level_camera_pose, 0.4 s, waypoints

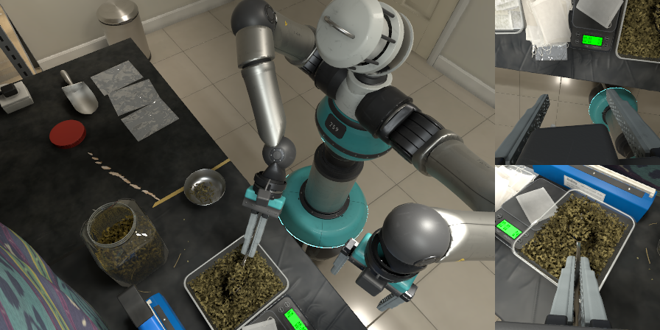R 3 735 263, -27 72 -64, -92 0 39, 6. L 191 597 150, 0 100 0, -76 0 65, 80. Camera 822, 0 83 55, 100 0 0
R501684316473572436408500539006 L548649288500600500424500565080

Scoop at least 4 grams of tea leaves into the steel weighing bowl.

R501684316473572436408500538000
